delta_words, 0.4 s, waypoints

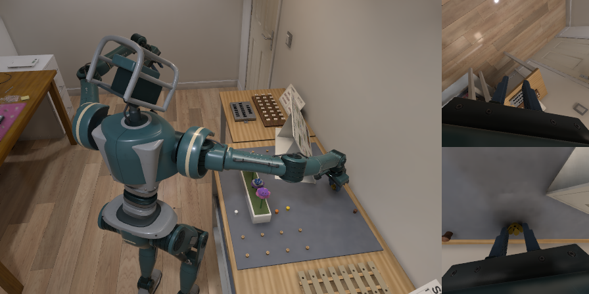R 540 972 890, 28 95 15, -45 -1 89, 30. L -332 690 1491, 30 87 40, 52 -50 69, 30. Base. Camera 1000, 1 64 77, 100 -2 0

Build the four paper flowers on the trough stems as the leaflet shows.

R up 8 close 4 B500500500
